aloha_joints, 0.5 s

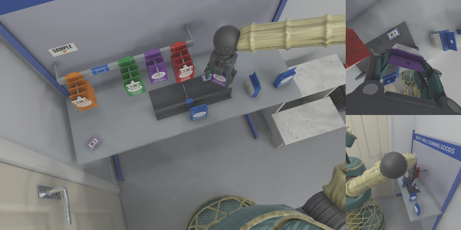R joints 142 38 42 115 123 68 105, 649 -182 178, 1 0 -100, -79 -61 0, 69. Torso joints 505. Camera 257 143 1115, 33 -10 -94, -43 -90 -5
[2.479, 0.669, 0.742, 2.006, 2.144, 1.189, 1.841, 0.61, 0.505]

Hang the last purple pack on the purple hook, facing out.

[2.365, 0.504, 0.965, 1.956, 2.176, 1.216, 1.446, 0.60, 0.507]
